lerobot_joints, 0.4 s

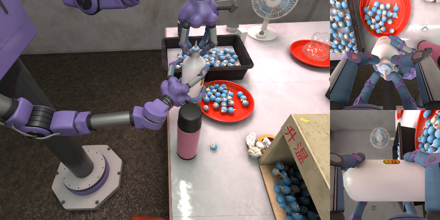R joints 19 -8 75 -117 59 -56, 754 22 181, 61 79 0, -56 43 -71, 128, tips 0 -75 179, 73 -1 179, -1 72 179, -71 2 179. L joints 75 -19 36 52 -144 -153, 755 23 308, 0 0 -100, 68 -73 0, 45, tips 0 33 177, 31 0 176, 0 -31 176, -31 0 176. Camera 646 -629 730, -2 65 -76, 100 -2 -4
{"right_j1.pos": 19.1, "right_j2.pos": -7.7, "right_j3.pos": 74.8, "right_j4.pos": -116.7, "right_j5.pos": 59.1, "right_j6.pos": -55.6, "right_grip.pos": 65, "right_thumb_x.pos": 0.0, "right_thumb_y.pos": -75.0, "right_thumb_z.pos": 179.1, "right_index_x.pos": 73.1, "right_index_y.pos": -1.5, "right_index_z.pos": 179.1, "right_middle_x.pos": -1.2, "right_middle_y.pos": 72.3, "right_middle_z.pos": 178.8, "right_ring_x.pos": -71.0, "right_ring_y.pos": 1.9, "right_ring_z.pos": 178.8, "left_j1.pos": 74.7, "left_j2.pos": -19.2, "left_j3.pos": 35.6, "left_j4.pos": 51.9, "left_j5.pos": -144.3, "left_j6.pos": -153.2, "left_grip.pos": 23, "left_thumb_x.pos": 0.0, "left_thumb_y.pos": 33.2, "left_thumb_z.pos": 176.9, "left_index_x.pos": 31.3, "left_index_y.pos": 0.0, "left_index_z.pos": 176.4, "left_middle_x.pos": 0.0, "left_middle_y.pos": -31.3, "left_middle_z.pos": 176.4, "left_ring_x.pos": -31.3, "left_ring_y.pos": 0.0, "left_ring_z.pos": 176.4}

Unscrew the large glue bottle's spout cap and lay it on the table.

{"right_j1.pos": 19.1, "right_j2.pos": -7.7, "right_j3.pos": 74.8, "right_j4.pos": -116.7, "right_j5.pos": 59.1, "right_j6.pos": -55.6, "right_grip.pos": 58, "right_thumb_x.pos": 0.0, "right_thumb_y.pos": -62.2, "right_thumb_z.pos": 178.1, "right_index_x.pos": 54.0, "right_index_y.pos": 12.2, "right_index_z.pos": 176.1, "right_middle_x.pos": 12.5, "right_middle_y.pos": 55.2, "right_middle_z.pos": 176.1, "right_ring_x.pos": -55.6, "right_ring_y.pos": -12.2, "right_ring_z.pos": 176.3, "left_j1.pos": 73.6, "left_j2.pos": -19.2, "left_j3.pos": 36.3, "left_j4.pos": 50.7, "left_j5.pos": -143.4, "left_j6.pos": -154.1, "left_grip.pos": 26, "left_thumb_x.pos": 0.0, "left_thumb_y.pos": 35.8, "left_thumb_z.pos": 178.7, "left_index_x.pos": 35.3, "left_index_y.pos": 0.0, "left_index_z.pos": 178.2, "left_middle_x.pos": 0.0, "left_middle_y.pos": -35.3, "left_middle_z.pos": 178.2, "left_ring_x.pos": -35.6, "left_ring_y.pos": 0.0, "left_ring_z.pos": 178.3}
